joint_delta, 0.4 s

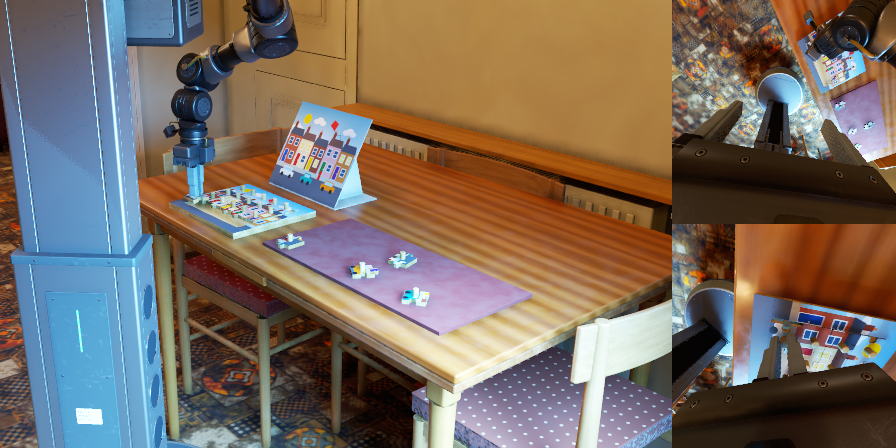R joints 59 7 -103 69 -63 -23 -97, 453 -72 823, 0 0 -100, 92 -38 0, 10. L joints 122 2 -94 132 -66 22 -137, 316 28 1257, 0 0 -100, 0 -100 0, 110. Torso joints 930. Base. Camera -1392 -494 1420, 94 4 -34, 5 -100 1

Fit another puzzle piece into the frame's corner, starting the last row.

R496499497491508501492490 B500500500
